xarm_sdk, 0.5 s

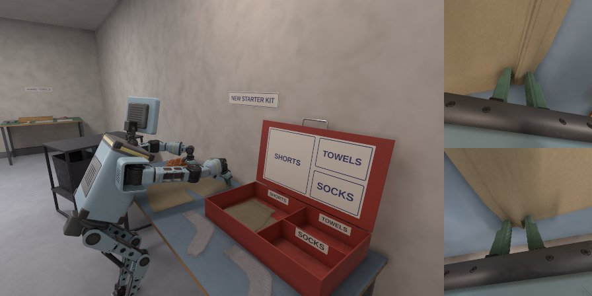R 770 -202 837, 39 0 -92, -1 100 0, 24. L 653 191 835, 1 0 -100, 1 100 0, 24. Base. Camera -247 -1450 1561, 58 77 -26, 80 -60 1
right.set_servo_cartesian([770.3, -201.7, 837.4, -179.7, 22.7, -179.1])
right.set_gripper_position(183)
left.set_servo_cartesian([653.4, 190.6, 835.2, -179.8, 0.3, 179.7])
left.set_gripper_position(185)
base.move(0.0, 0.0, 0.0)

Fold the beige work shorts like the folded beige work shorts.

right.set_servo_cartesian([770.1, -195.4, 835.4, -179.7, 22.5, -179.0])
right.set_gripper_position(55)
left.set_servo_cartesian([652.9, 183.5, 832.2, -179.6, 0.6, 179.7])
left.set_gripper_position(53)
